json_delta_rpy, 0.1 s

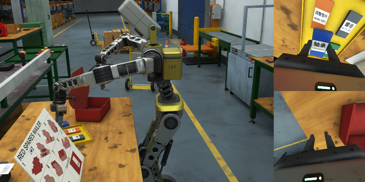R 404 -216 916, 0 0 -100, 0 100 0, 34. L 556 319 877, 13 8 -99, -53 85 0, 52. Base. Camera 35 1721 1514, 6 -95 -31, -100 -5 -3

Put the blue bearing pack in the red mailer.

{"left": {"position": {"x": -25.3, "y": -13.0, "z": 6.6}, "rotation": {"roll": -0.2, "pitch": -0.2, "yaw": -2.0}, "grip": 0.38}}
